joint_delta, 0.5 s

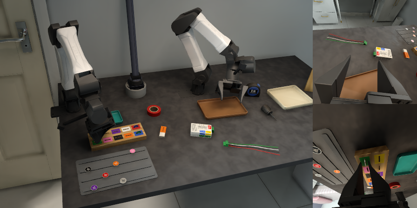R joints 14 1 121 54 74 -79, 323 -227 38, -1 28 -96, -100 -7 -1, 18. L joints -52 -30 154 39 36 112, 300 342 118, 75 -37 -56, -43 -90 2, 75. Camera 1180 -256 853, -76 23 -61, 27 96 3

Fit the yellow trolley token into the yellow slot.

R500501500500500501482
